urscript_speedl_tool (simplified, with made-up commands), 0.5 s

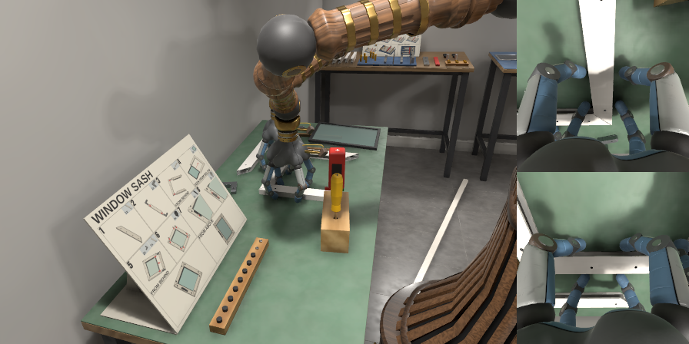R 45 635 1274, 0 100 0, -90 0 -43, 89, tips 0 -55 178, 54 1 178, 1 53 178, -53 -1 178. L 62 635 1086, 0 100 0, 42 0 -91, 88, tips 0 53 179, 55 1 179, -1 -54 179, -51 0 179. Base. Camera 653, -3 46 89, 100 6 0

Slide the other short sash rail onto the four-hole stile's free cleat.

right: speedl(in_tool([0.001, 0.000, -0.033, 0.00, -0.01, 0.01]), a=5)
right: rq_move(140)
right: set_thumb([0.000, -0.009, 0.005])
right: set_index([0.022, 0.001, 0.007])
right: set_middle([0.000, 0.024, 0.006])
right: set_ring([-0.026, 0.001, 0.007])
left: speedl(in_tool([-0.001, -0.001, 0.001, 0.00, 0.00, 0.00]), a=5)
left: rq_move(148)
left: set_thumb([0.000, -0.003, 0.000])
left: set_index([0.000, 0.000, 0.000])
left: set_middle([0.001, 0.002, 0.001])
left: set_ring([-0.004, 0.001, 0.001])
set_base([0.000, 0.000, 0.000])
